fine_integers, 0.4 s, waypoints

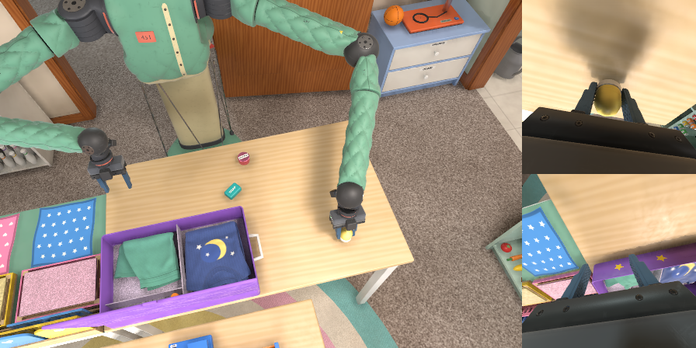R 592 -241 953, 25 0 -97, 0 100 0, 69. L 884 519 819, 25 0 -97, 0 100 0, 43. Base. Camera 1317 193 2048, -52 6 -85, 19 98 -5
59164,-24051,95288,-9,28940,-30,6949,88415,51876,81868,-25,28910,-2,4252,0,0,0

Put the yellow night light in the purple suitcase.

59186,-24074,95258,-10,28942,-31,6949,89155,37686,88034,-22,28916,-3,3565,9,5,0
